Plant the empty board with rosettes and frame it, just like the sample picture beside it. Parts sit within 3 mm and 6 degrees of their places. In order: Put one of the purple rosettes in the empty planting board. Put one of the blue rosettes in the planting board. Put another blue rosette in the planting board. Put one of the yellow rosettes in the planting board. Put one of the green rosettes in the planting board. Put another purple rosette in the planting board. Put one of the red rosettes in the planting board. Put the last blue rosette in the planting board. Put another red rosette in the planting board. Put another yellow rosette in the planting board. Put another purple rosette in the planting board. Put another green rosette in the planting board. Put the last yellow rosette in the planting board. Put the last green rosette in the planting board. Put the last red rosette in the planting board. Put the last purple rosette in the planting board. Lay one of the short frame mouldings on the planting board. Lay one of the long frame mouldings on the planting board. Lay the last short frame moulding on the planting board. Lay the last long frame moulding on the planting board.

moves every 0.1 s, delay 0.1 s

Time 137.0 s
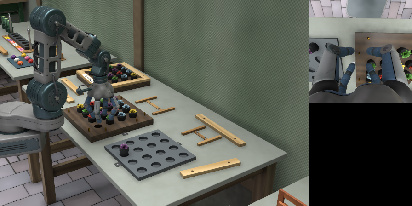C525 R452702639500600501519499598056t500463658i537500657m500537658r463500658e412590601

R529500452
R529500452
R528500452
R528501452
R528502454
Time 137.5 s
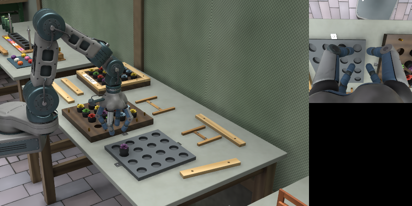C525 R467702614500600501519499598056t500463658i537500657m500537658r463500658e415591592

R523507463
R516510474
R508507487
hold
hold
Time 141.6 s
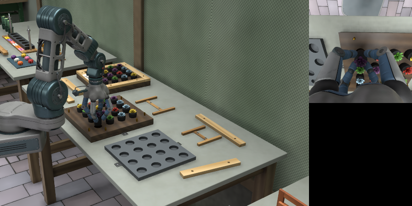C525 R444708652500600500519500598033t500475658i527500658m500527658r475500657e416591610

R501504499
R501508499
R501513499
R500515500
R500514500
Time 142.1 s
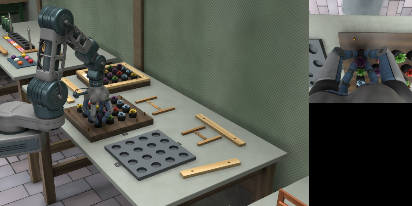C525 R444711652500600500519500598033t500475658i527500658m500527658r475500657e417592612

R500510500
R500505499
hold
hold
R500500500
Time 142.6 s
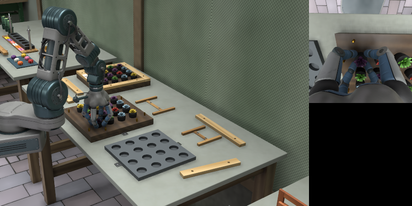C525 R444715652500600500519500598032t500475658i527500658m500526658r475500657e419593615

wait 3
Rt500506498i492500497m500489496r508500497
Rt500502500i497500499m500496499r503500499
R501501500t500499500i501500500m500501500r499500500
Rt500497500i503500500m500503500r497500500
Rt500495500i505500500m500505500r495500500
Rt500488500i511500500m500511499r489500500
Rt500490500i509500500m500509499r491500500
Rt500494500i505500500m500506499
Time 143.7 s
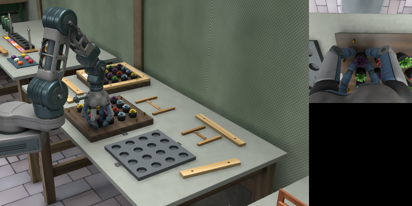C525 R444716652500600500519500598049t500466658i534500658m500534658r467500658e419593615

hold
hold
R500499500m500499500
R499485500
R499468503
R493466517500494500500
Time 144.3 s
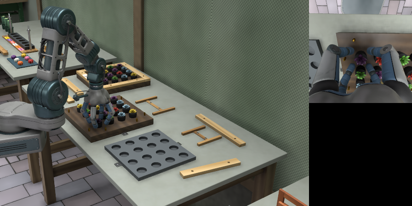C525 R444711652500600500519500598055t500463658i538500658m500537657r463500658e418593613

R486476536500487501500
R481489550499482501500
R480496554499481500500
R480500554500481500500
R480500554501482500500
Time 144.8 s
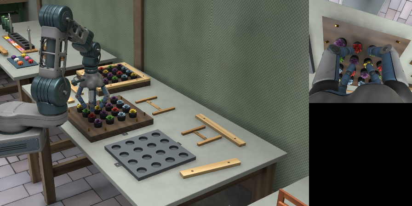C525 R436702673500600500493500600055t500463658i538500658m500537657r463500658e415592619

R480500553500482500500
R479500553500482500500
R480500553501481500500
R480500553501481500500
R480500553501482500500
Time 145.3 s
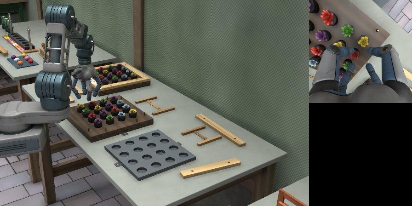C525 R424702701500600500459500591055t500463658i538500658m500537657r463500658e414596641

R480500554501482500500
R480500553501482500500
R480500553500482500500
R480500553500482500500
R480501553501482500500
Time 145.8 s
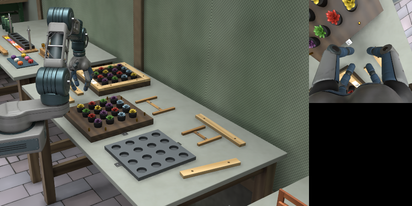C525 R413702730500600499432500573055t500463658i538500658m500537657r463500658e409603664

R480500553501482500500e488524539
R479500553501481499500
R480500553501481499500
R480501553501482500500
R481509550501482500500
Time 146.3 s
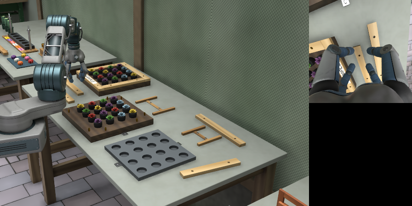C525 R402702758500600499411501545055t500463658i538500658m500537657r463500658e402616686

R483519546501482500500
R488527531501486500500
R495531513502492500500
R501522502502496500500
R502509499
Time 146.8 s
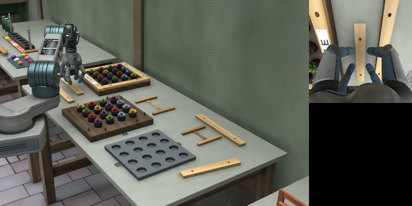C525 R396714773500600499403500522055t500463658i537500658m500537657r463500658e394633704

hold
hold
hold
hold
hold
R500511500t500494500i506500500m500506500r494500500
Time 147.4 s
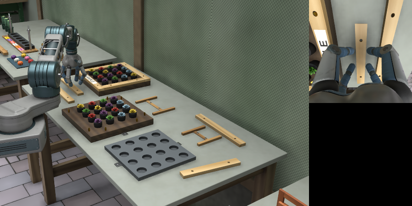C525 R396715774500600500402500522055t500463658i537500658m500537657r463500658e395633703

R500522500
R500521500
R500513500
hold
hold
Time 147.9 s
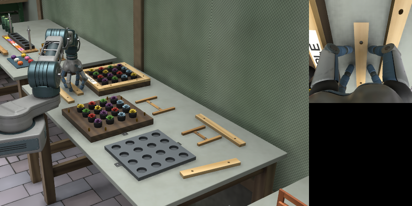C525 R396723774500600500402500522066t500457658i543500658m500542658r458500658e395637705

R500500500
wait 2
Rt500506500i494500500m500495500r505500500
hold
Rt500506500i494500500m500495500r505500500
Rt500506500i494500500m500495500r505500500
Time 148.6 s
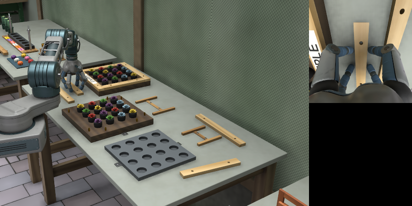C525 R396723774500600500402500522060t500461658i540500658m500540658r460500658e395637705

Rt500506500i494500500m500495500r505500500
Rt500506500i494500500m500495500r505500500
Rt500502499i498500499m500499500r501500500
Rt500508497i489500496m500490497r509500497
Rt500513494i481500492m500482493r518500493
Rt500517493i475500489m500475490r524500490
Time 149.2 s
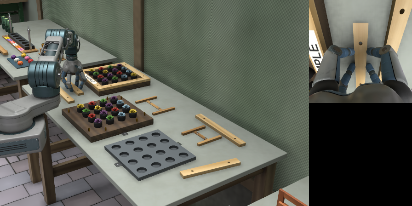C525 R396723774500600500402500522050t500466658i535500658m500535658r465500658e394637705

R500493500
R500481500m500477490
R500468499
R500457499
R502458494500503500500
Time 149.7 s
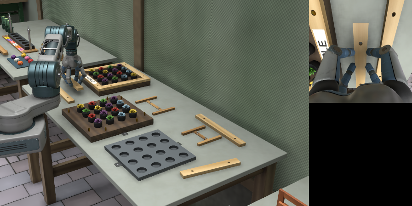C525 R396714773500600500402500522047t500467657i534500657m500534657r467500657e394633703

R505468488500509500500
R508480481499514500500e509484483
R510489477499517500500
R511496474500518500500
R511498474500518500500
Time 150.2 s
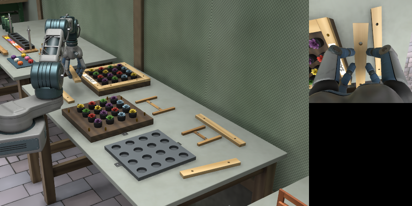C525 R399701765500600500409500542047t500467657i534500657m500534657r467500657e398623696

R511499474500518500500
R511500474500518500500
R511500473500518500500
R511499473499518501500
R511499473499518501500
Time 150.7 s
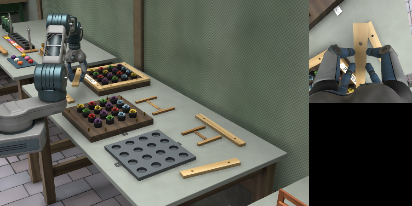C525 R406701751501600501429500570047t500467657i534500657m500534657r467500657e403614684

R512500474500518500500
R511500473500518500500
R511499474500518500500
R511499474500518500500
R511499473499518500500
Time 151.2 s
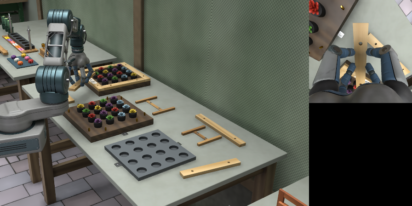C525 R412701737500600501456500590047t500467657i534500657m500534657r467500657e407607672

R511500473499518501500
R511500474500518501500
R511500474500518500500
R511499473500518500500
R512499474500518500500
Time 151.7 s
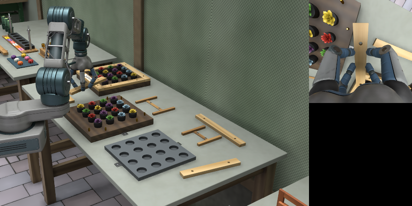C525 R418701723500600500488500599047t500467657i534500657m500534657r467500657e410602661

R512500473499518500500
R511503474499517500500
R510508476500515500500
R507514482500510500500
R504520491
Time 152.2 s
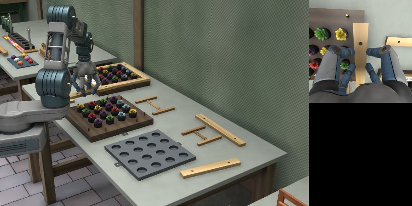C525 R424704710500600500518500598047t500467657i534500657m500534657r467500657e413598651

R501519497
hold
hold
R500499500
hold
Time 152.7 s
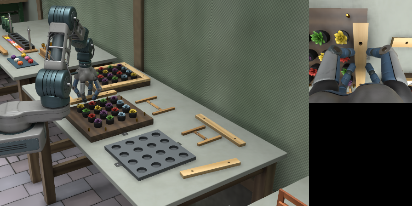C525 R424710709500600500520500598047t500467657i534500657m500534657r467500657e414600653

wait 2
R500500500
R500502500t500515495m501477490
R499504500501500500500i477500491m501477490
R499504500m501477490
R500504500m501477490
R500504500m501477490
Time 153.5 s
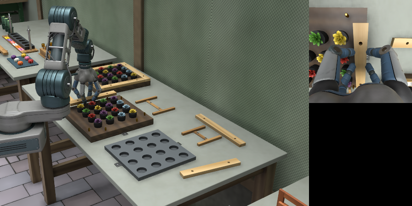C525 R424711709500600501520499598047t500467657i534500657m500534657r467500657e414600653

R500505500m501477490
R500506500m502477490
R500506500m502477490
R500505500m502477490
R500505500m502477490
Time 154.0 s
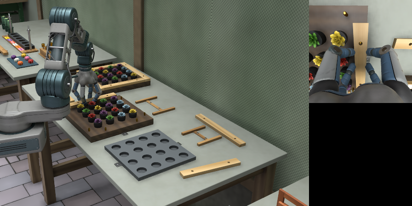C525 R424714709500600501520499598047t500467657i534500657m500534657r467500657e414601655

R500505500m502477490
R500505500m502477490
R500503500m502477490
R500500500m502477490
Rm502477490
Rm502477490
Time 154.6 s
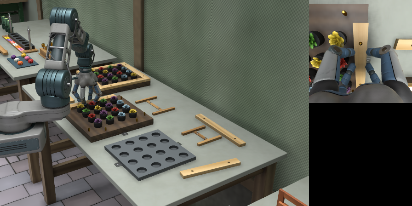C525 R424716709500600500520500598047t500467657i534500657m500534657r467500657e415602656

Rm502477490
Rm502477490
Rt500514495m502477490
Rt500513496i479500492m502479492r520500492
Rt500506498i490500497m501490497r509500497
Rt500499500i501500500m500501500r499500500
Rt500497500i503500500m500503500r497500500
Rt500496500i504500500m500504500r496500500
Rt500496500r496500500
Ri502500500m500502500
Rr499500500
R500499500t500498500
R500488500
R499472500
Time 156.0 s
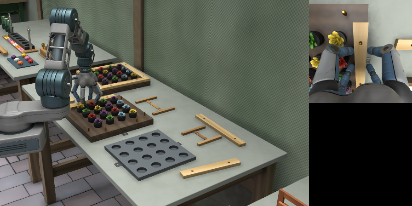C525 R424716709500600501520499598058t500462657i539500658m500539658r461500657e415602656

R496468504500496500500
R491475511500490500500i501500500m500501500r499500500
R486485517500485500500
R482492520499482500500
R481497521499481500500
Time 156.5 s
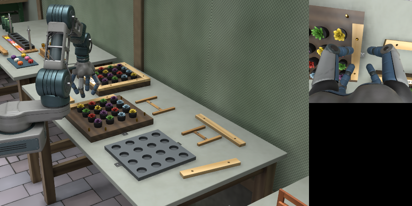C525 R420703713500600501507499600059t500461657i539500658m500539658r461500657e412598653

R482499523500481500500
R482500522500481500500
R481500521500481500500
R481500522500481500500
R481500523500481500500
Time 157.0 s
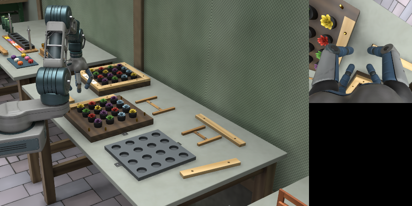C525 R410703724500600500472500596060t500461657i540500658m500539658r461500657e408601662

R482500522500481500500
R481500521501481500500
R481500521501482500500
R481500522500482500500
R482500522500481500500
